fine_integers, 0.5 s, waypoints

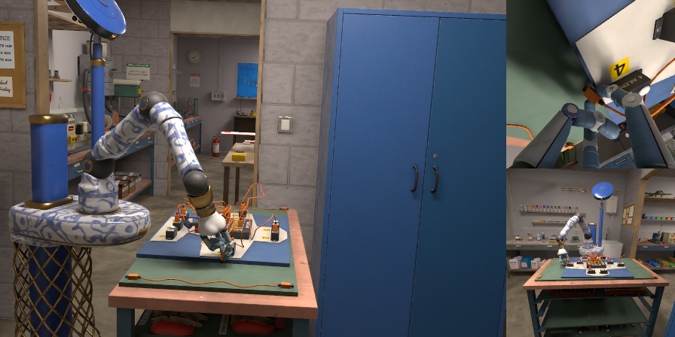R 596 -85 47, 26 29 -92, 55 74 39, 24, tips 0 29 102, 19 9 149, -9 4 147. Base. Camera 1186 -1442 555, -34 93 -15, 93 35 4
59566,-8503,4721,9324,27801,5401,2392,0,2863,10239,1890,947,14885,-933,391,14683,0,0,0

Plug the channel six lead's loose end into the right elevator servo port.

59551,-8506,9772,9317,27813,5213,908,0,2837,10182,1186,230,14629,-46,318,14276,-10,40,0
